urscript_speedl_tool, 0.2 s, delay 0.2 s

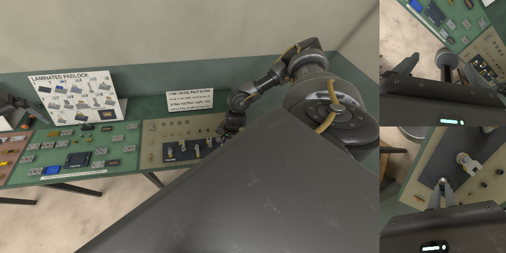R 189 682 337, 0 100 0, -84 0 55, 12. L -477 338 203, 0 100 0, 81 0 58, 110. Head -36 58. Camera 744, 0 85 53, 100 0 0

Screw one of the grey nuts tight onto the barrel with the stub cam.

speedl(in_tool([0.003, -0.003, 0.013, 0.00, 0.00, 0.00]), a=5) # right
rq_move(255) # right
speedl(in_tool([0.000, 0.000, 0.000, 0.00, 0.00, 0.00]), a=5) # left
rq_move(0) # left
set_head([0.00, 0.00])
